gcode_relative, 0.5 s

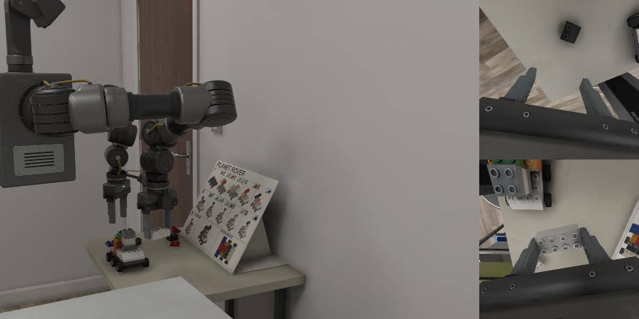R 373 -141 118, 0 0 -100, 98 18 0, 63. L 368 159 92, 0 0 -100, -74 -67 0, 71. Base. Camera -253 -1456 571, 56 81 -16, 82 -57 1

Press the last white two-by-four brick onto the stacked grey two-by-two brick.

T1 G91 G1 X-49.5 Y66.4 Z21.6 A0.3 B0.0 C-11.8 S51.9
